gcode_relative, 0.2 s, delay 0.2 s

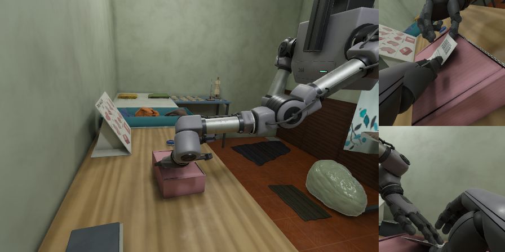R 586 -25 891, 44 75 -49, 65 10 75, 28, tips 14 22 123, 22 64 126, 5 65 126, -11 40 66, -27 38 59. L 629 110 835, 3 -5 -100, -23 97 -5, 30, tips 55 -104 74, 30 -143 97, 5 -155 100, -20 -144 99, -44 -123 85. Base. Camera 704 740 1256, -17 -94 -31, -99 16 6

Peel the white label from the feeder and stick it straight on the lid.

T1 G91 G1 X0.2 Y0.0 Z0.3 A0.0 B0.0 C0.0 S26.0
T1 M100 (thumb) 0.1 1.7 0.4
T2 G91 G1 X0.0 Y0.0 Z0.0 A0.0 B0.0 C0.0 S15.3
T2 M100 (middle) 0.0 1.2 0.3
T2 M100 (ring) 0.5 0.4 -0.1
